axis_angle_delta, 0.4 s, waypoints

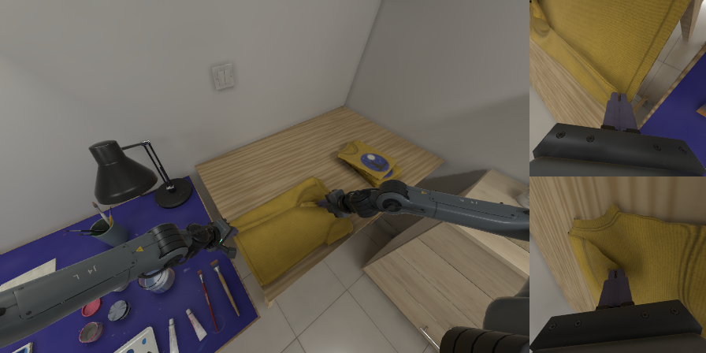R 443 -443 32, 59 3 -81, -81 -4 -59, 3. L 517 -71 32, 21 -55 -81, -19 79 -58, 3. Base. Head -30 50. Camera 227 -39 671, 56 -32 -77, -50 -87 0

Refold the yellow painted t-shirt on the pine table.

right position: 0.6 0.0 0.0; rotation: -0.51 0.85 -0.14 0.4; gripper: 0.3
left position: -0.2 -0.1 -0.3; rotation: 0.92 0.21 0.34 0.5; gripper: 0.3
base: 0.0 0.0 0.0
